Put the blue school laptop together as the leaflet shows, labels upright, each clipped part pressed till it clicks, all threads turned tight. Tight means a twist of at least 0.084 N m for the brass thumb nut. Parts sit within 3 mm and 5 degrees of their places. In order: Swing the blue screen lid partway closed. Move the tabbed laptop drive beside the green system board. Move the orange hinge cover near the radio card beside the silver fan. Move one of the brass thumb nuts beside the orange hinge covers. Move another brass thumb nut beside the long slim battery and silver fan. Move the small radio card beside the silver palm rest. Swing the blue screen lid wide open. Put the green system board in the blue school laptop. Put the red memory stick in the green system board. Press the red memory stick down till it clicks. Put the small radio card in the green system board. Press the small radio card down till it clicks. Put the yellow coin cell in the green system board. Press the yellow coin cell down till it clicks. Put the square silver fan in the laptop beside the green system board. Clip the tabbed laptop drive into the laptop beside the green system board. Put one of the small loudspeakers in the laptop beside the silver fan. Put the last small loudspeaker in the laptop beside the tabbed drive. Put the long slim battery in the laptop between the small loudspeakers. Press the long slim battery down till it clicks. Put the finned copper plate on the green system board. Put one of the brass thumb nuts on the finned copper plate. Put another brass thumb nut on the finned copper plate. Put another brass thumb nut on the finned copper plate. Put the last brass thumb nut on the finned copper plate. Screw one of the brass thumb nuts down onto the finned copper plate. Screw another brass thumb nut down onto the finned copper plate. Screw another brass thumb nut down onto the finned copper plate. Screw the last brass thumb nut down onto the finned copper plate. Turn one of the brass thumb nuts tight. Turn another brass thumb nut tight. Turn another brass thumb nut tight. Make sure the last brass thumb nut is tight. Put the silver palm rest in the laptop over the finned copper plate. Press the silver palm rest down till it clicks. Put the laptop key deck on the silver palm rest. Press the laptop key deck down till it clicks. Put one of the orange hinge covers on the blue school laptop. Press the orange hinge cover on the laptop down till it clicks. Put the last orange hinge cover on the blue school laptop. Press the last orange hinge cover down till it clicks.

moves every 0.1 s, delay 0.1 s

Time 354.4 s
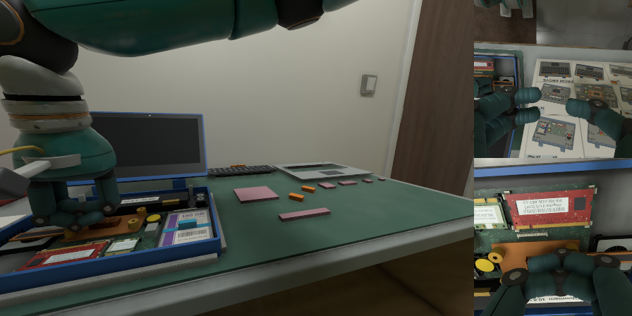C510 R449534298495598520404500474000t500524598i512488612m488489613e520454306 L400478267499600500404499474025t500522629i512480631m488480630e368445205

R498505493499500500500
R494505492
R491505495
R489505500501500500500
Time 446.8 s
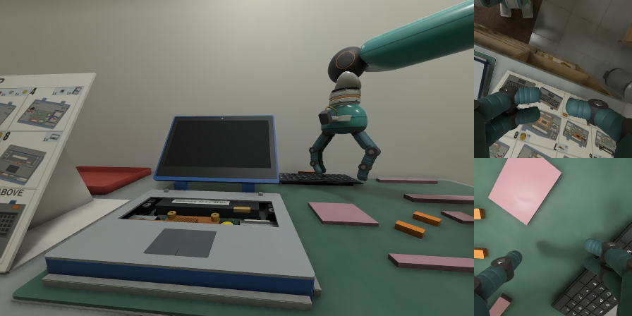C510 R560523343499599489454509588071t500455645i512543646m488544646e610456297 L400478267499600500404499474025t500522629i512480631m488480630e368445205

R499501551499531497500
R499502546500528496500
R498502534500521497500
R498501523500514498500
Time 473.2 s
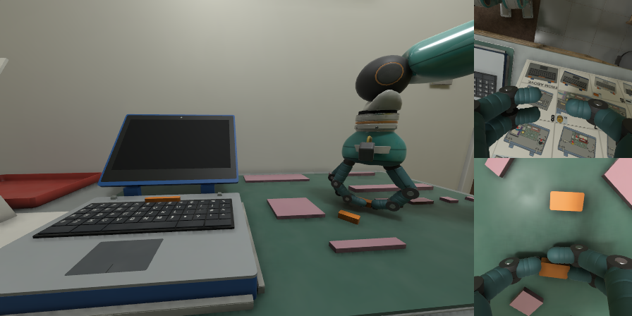C510 R561534320500600499425501566015t500480629i512503628m488521631e623455283 L400478267499600500404499474025t500522629i512480631m488480630e368445205

R476466500500494500500
R466467499500492500500
R459467498500491500500
R457468498499491500500
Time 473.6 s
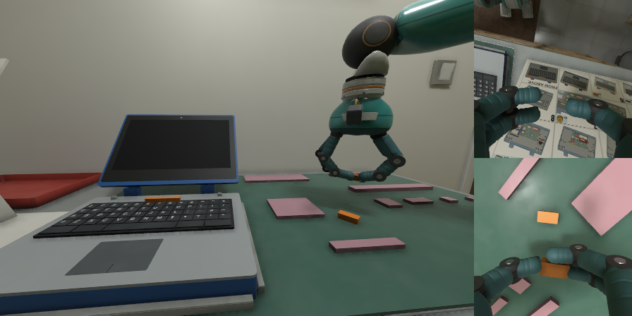C510 R552521319500600499419500559014t500480629i512502628m488521631e619454287 L401478267499600500404499474025t500522629i512480631m488480630e368445205

R457468499499490500500e467494528
R457469499500490500500e466492526
R457468498500490500500e464491524
R457468498500490500500e460490522
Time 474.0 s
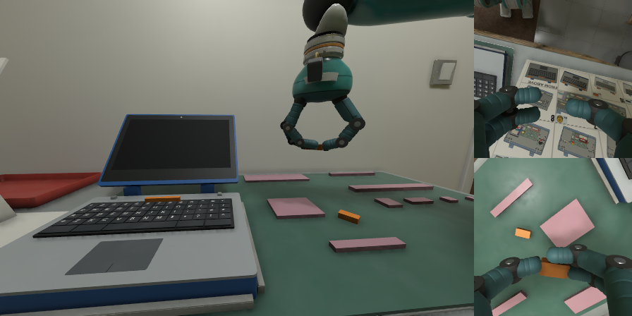C510 R531505318501600499411501545014t500480629i512502628m488521631e601451302 L400478267499600500404499474025t500522629i512480631m488480630e368445205

R456469499500491500500e458489520
R456471498500491500500e457489517
R454475498500489501500e456489514
R452485498500488501500
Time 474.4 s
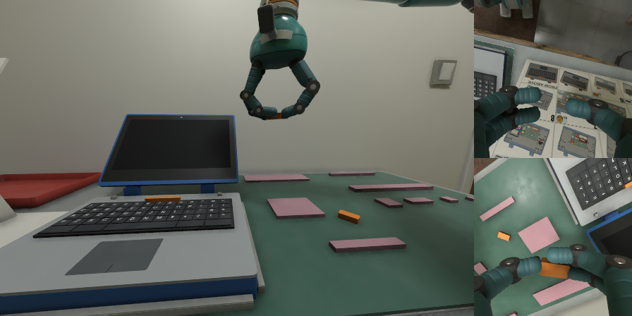C510 R512492317501600499405501531014t500480629i512502628m488521631e582446309 L401478267499600500404499474025t500522629i512480631m488480630e368445205

R450499498500489500500
R450511499500489500500
R453522499500489500500
R456529498501490501500
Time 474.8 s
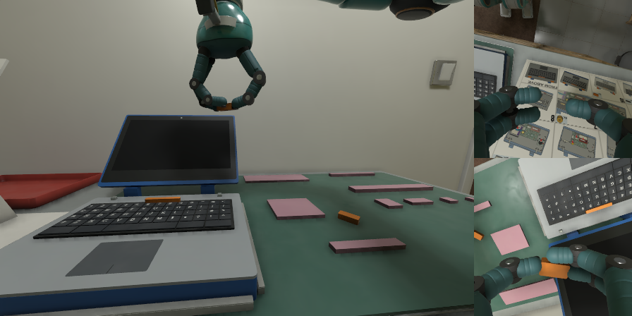C510 R490493316501600499401501514014t500480629i512502628m488521631e561449314 L400478267499600500404499474025t500522629i512480631m488480630e369445205

R458532498501490501500e463513502
R458532499501490501500
R458532499501490500500
R458533498500490500500
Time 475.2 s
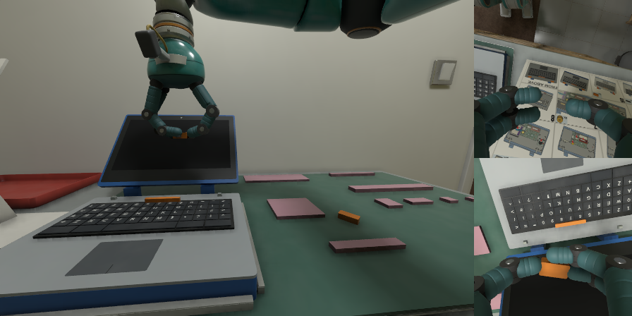C510 R471506315501600499400501499014t500480629i512502628m488521631e543456314 L401478267499600500404499474025t500522629i512480631m488480630e368445205

R458532498500490501500
R459532499501490501500
R461530499501491501500
R464527499501492500500
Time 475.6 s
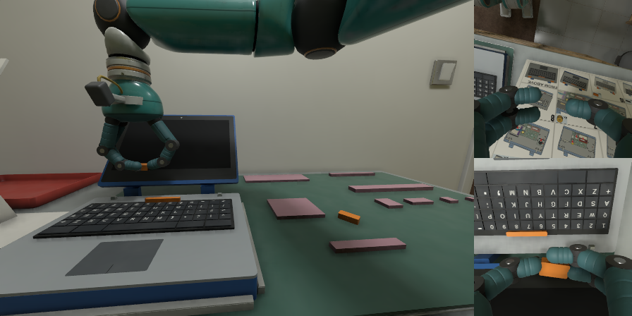C510 R453521314501600499401501484014t500480629i512502628m488521631e525464308 L401478267499600500404499474025t500522629i512480631m488480630e368445205

R473521499501494500500
R483514499500496501500
R492507500500498501500
hold
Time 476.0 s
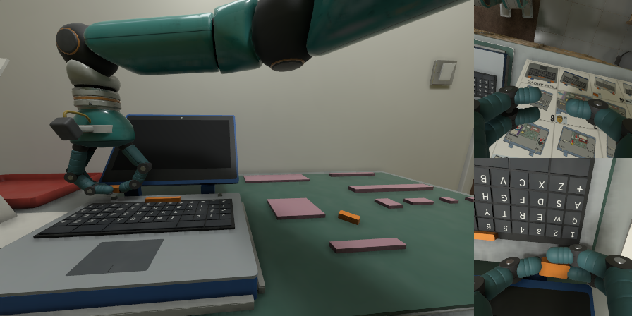C510 R442529314501600499403501476014t500480629i512502628m488521631e516468304 L401478267499600500404499474025t500522629i512480631m488480630e369445205

hold
Rm500490496
R500500501
R500501502501497501500
R501502502501494501500e503498502
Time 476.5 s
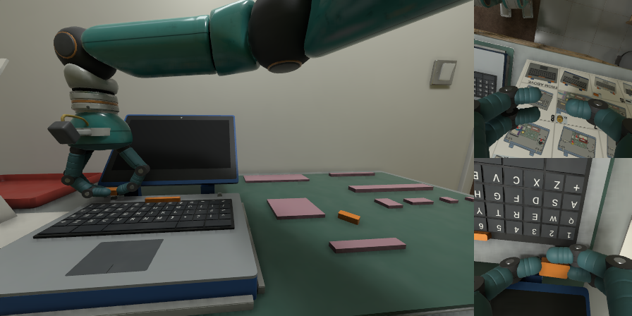C510 R442529314501600500403501475014t500480629i512502628m488521631e516469304 L400478267499600500404499474025t500522629i512480631m488480630e368445205

R501503502500495501500
R501503501
R500504500
R500503500
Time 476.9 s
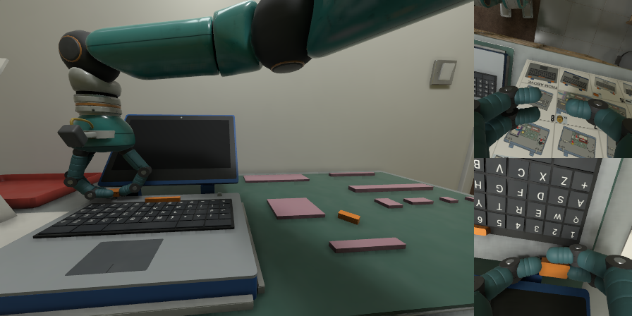C510 R442530315500600500405499469014t500480629i512502628m488521631e517468304 L400478267499600500404499474025t500522629i512480631m488480630e368445205

R500500500
hold
hold
hold
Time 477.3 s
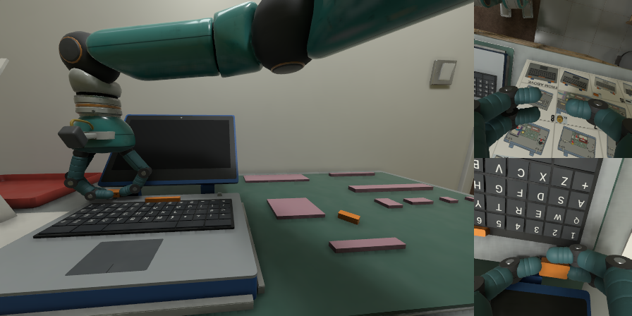C510 R442530315500600500405500470014t500480629i512502628m488521631e517469304 L400478267499600500404499474025t500522629i512480631m488480630e368445205

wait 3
R501501500
R502501500
R501501501
R500502501
R499502501
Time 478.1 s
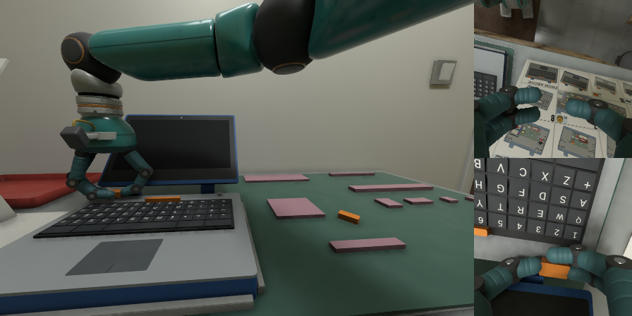C510 R443530315500600500405500470014t500480629i512502628m488521631e517469305 L401478267499600500404499474025t500522629i512480631m488480630e368445205

R498501501
hold
R498502500
R498501500
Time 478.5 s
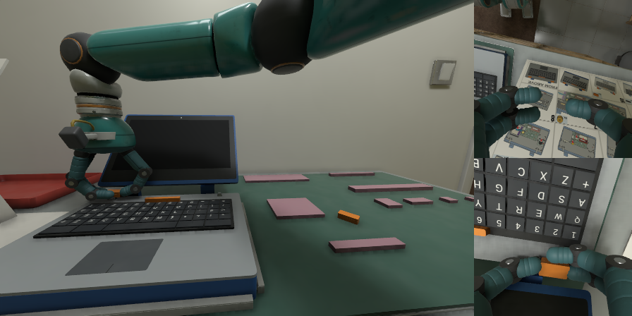C510 R442530315500600500405500470014t500480629i512502628m488521631e516469304 L400478267499600500404499474025t500522629i512480631m488480630e368445205

hold
R499501499
hold
R501501499
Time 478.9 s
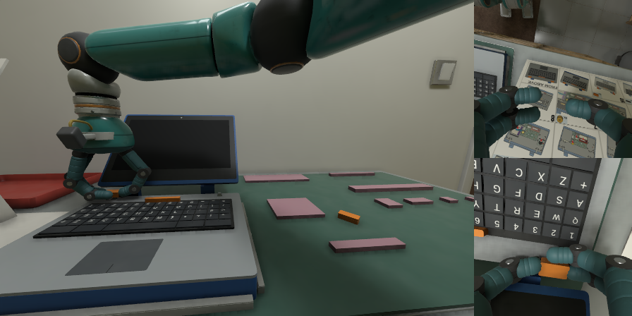C510 R442530314500600500405500470014t500480629i512502628m488521631e516469304 L400478267499600500404499474025t500522629i512480631m488480630e368445205

R501501499
R501501500
R502501500
R502501501
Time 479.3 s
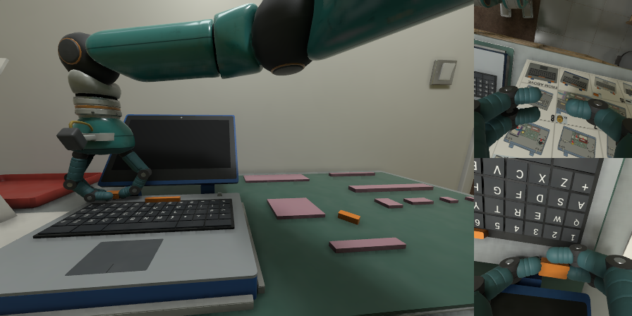C510 R443531314499600500405499470014t500480629i512502628m488521631e517469305 L400478267499600500404499474025t500522629i512480631m488480630e368445205

R501501502
R500502501
R499502501
hold
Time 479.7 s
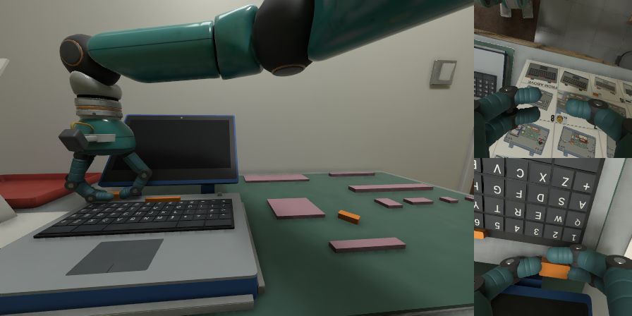C510 R442531314500600500405500469014t500481629i512502628m488521631e517469305 L400478267499600500404499474025t500522629i512480631m488480630e368445205

hold
Rt500504499m500493497
Rt500502500m500497499
Rt500499500i500501500m500501500
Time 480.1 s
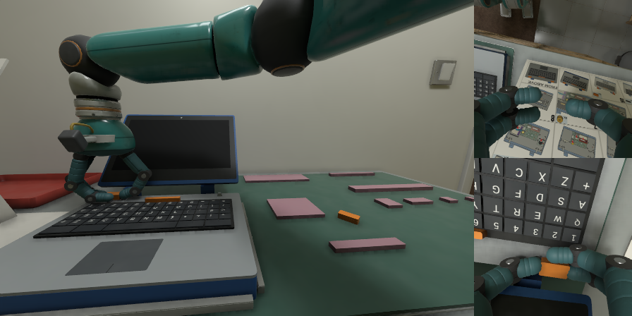C510 R442531314500600500405500470014t500480630i512502628m488521631e517469304 L400478267499600500404499474025t500522629i512480631m488480630e368445205

Rt500498499i500502500m500502500
R500501501t500497499i500504500m500503500
Rt500496500i500505500m500504500
Rt500489502i500519502m500510501
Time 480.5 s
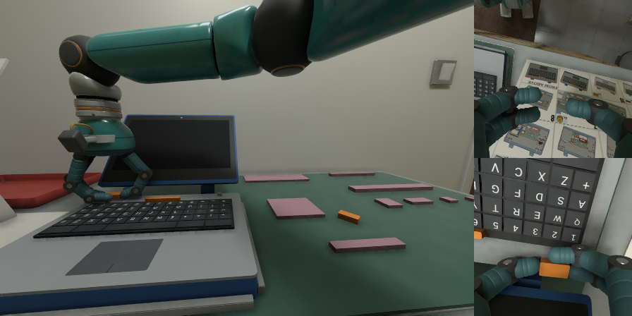C510 R442531314500600500405500470020t500477629i512505628m488524631e517469304 L400478267499600500404499474025t500522629i512480631m488480630e368445205

Rt500488502i500519502m500510501
Rt500490502i500517502m500510501
Rt500492500i500512502m500500499
Rt500500499i500507501m500496499
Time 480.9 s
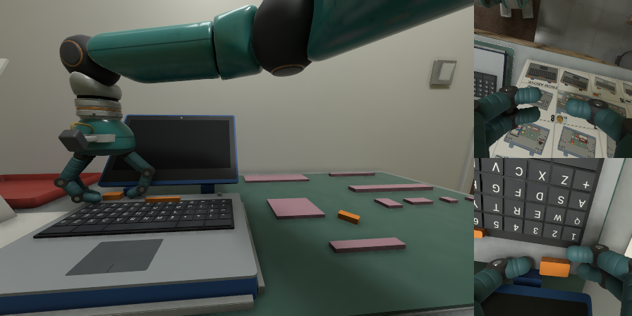C510 R442531315499600500405499470045t500467630i512523629m488534632e517469304 L400478267499600500404499474025t500522629i512480631m488480630e368445205

Rt500503499i500504501m500494499
Rt500505500
Rt500504500
Rt500502500
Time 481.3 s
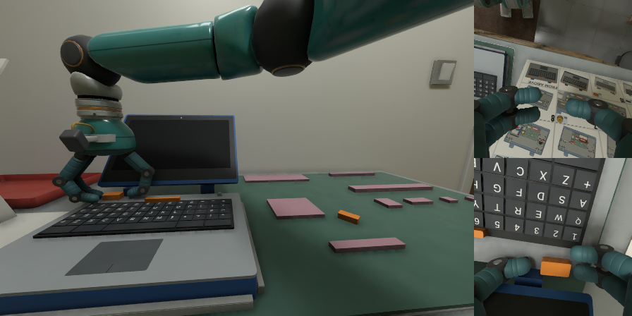C510 R442531315499600500405499470039t500470630i512525629m488528631e517469305 L400478267499600500404499474025t500522629i512480631m488480630e368445205

Rt500503500m500499500
Ri500503502
hold
Rt500502499i500504503
R499496500
R500491500i500505503
R505490499500505500500i500502501
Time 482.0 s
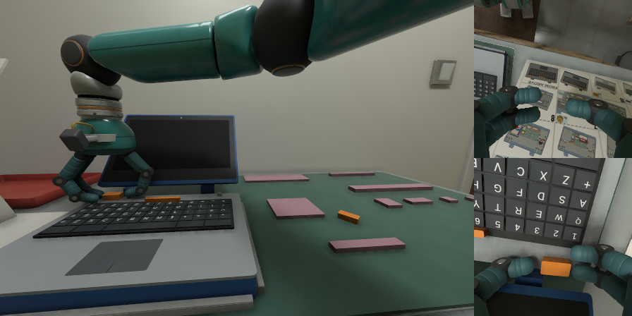C510 R442530315499600500405499470038t500473629i512528631m488527631e517468305 L400478267499600500404499474025t500522629i512480631m488480630e368445205

R512493498500510500500i500499499
R513497498500510500500t500499501
R511499499500508500500
R506499500t500499500
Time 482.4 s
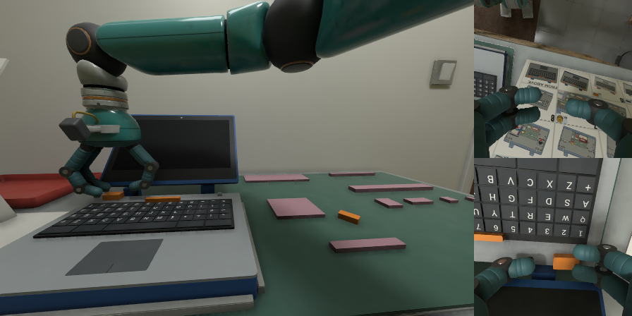C510 R447527314499600500402499482038t500473629i512528631m488527631e522467308 L401478267499600500404499474025t500522629i512480631m488480630e368445205

R502499500499502499500
hold
R500500500500500500500
hold
